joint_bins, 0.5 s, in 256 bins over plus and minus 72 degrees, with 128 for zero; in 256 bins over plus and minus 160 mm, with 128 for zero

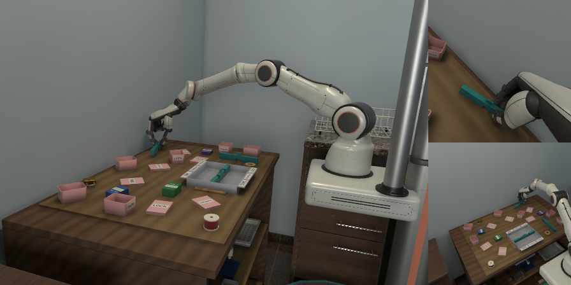R joints 19 61 49 24 46 -68, 889 -183 52, 7 2 -100, 97 25 7, 8, tips 21 53 177, 34 82 178, 9 82 178, -14 57 87, -30 57 78. Torso joints 502. Base. Camera 154 1229 459, 30 -92 -25, -95 -32 4

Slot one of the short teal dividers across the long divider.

123 98 168 118 105 165 0 128 128 128 128 128 128 128 128 128 128 129 124 127 130 124 128 128 128 128
